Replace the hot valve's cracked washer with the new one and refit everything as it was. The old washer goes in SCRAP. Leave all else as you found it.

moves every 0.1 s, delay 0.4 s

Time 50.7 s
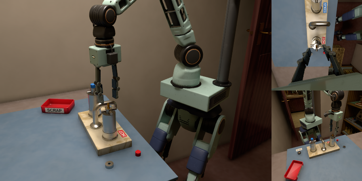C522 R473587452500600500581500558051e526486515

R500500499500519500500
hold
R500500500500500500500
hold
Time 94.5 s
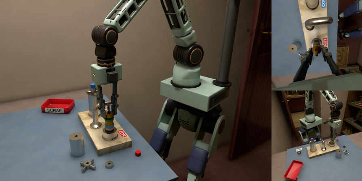C522 R472603452499600500576501565033e526488505

R500497500500479499500
R500497500500457499500
R500497500500450499500
R500497500500449499500
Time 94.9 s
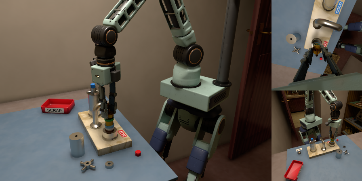C522 R472603452499600500553500585033e525488506

R500497500500449499500e496501505
R500497500500451499500
R501498500500461499500
R500501501500473499500
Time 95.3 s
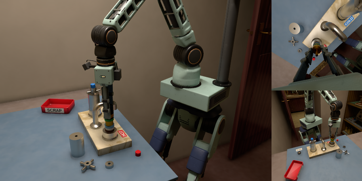C522 R472603452499600500505500600033e523489508

R501501501500478500500e488504513
R502501500500479500500e475510526
R500500501500482499500e470514530
R499499500499489499500e479510520
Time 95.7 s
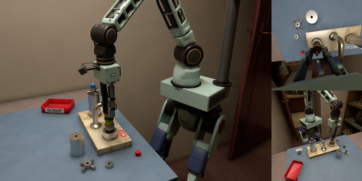C522 R472602452500600500445500583033e521489510

hold
hold
hold
R500489500e503499504
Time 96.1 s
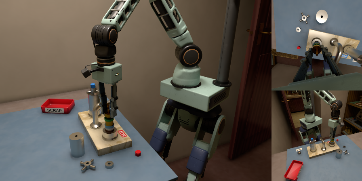C522 R472603452499600501418499557033e512493519

R500477500e505497508
R500467500e505496511
R501464498500501500500e504497510
R506471490500508500500e499501504
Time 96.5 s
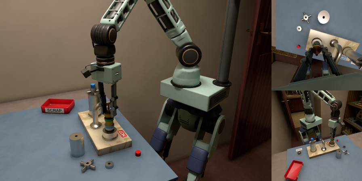C522 R472603452500600500416500555033e510494521

R513484479501516500500e496503492
R519499468501519499500
R522511462500519500500
R522522462500520500500
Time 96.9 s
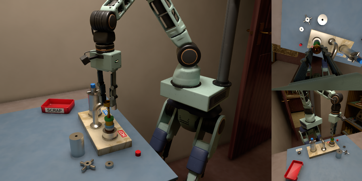C522 R472592452499600500416500555033e512492525

R520529466500520500500
R516536471499519501500e497509470
R514540477499519501500
R512543482499519500500
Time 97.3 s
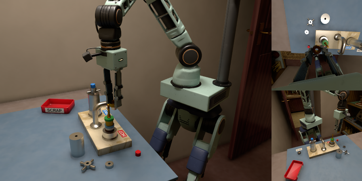C522 R480588439500600500434500575033e510494517

R509547487500520500500
R505547492500519500500
R503545496499517501500
R501541499499511501500
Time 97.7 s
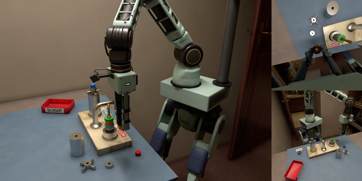C522 R488603426500600501459499591033e508499504

R500534500
R500522500
R500513501
R500505501
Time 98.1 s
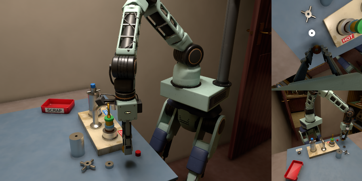C522 R491624422500600501486499599033e505506493

R500501500
hold
hold
R500501500500500500513
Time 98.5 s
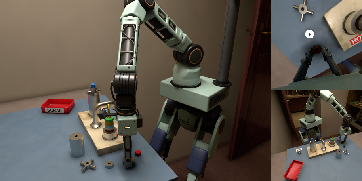C522 R491634422500600500489500599033e502511490

hold
hold
hold
R500493500500501500500
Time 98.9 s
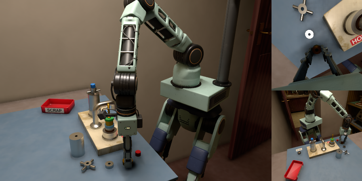C522 R491635422500600500489500599033e502511490

R500480500500504500500
R499467501500508500505
R498457504500513500500
R495453507500517500500
